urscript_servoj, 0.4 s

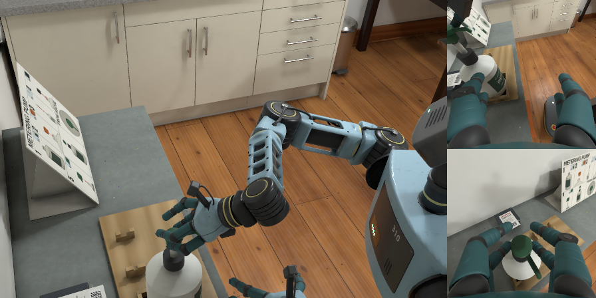R joints 103 8 -82 89 -132 101 -4, 575 10 314, 79 -18 -59, -22 -97 0, 26, tips 19 -21 131, 19 21 131, -19 23 132, -19 -23 132. L joints 23 38 0 136 -88 88 -115, 384 103 249, 22 -81 -54, -98 -18 -12, 112, tips 19 66 131, 19 -66 131, -19 -66 131, -19 66 131. Torso joints 675. Base. Camera 535 653 1092, -6 -75 -66, -100 3 6
servoj([1.7973, 0.1340, -1.4379, 1.5590, -2.3057, 1.7569, -0.0673]) # right
rq_move(195) # right
set_thumb([0.019, -0.021, 0.131]) # right
set_index([0.019, 0.021, 0.131]) # right
set_middle([-0.019, 0.023, 0.132]) # right
set_ring([-0.019, -0.023, 0.132]) # right
servoj([0.3972, 0.6706, -0.0076, 2.3736, -1.5366, 1.5346, -2.0091]) # left
rq_move(0) # left
set_thumb([0.019, 0.066, 0.131]) # left
set_index([0.019, -0.066, 0.131]) # left
set_middle([-0.019, -0.066, 0.131]) # left
set_ring([-0.019, 0.066, 0.131]) # left
set_torso([0.675])
set_base([0.000, 0.000, 0.0000])

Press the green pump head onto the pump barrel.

servoj([1.7788, 0.1373, -1.4548, 1.5668, -2.3194, 1.7448, -0.0525]) # right
set_middle([-0.019, -0.016, 0.112]) # right
set_ring([-0.019, 0.016, 0.112]) # right
servoj([0.3997, 0.6700, -0.0107, 2.3683, -1.5374, 1.5345, -2.0114]) # left
set_base([0.000, 0.000, -0.0003])
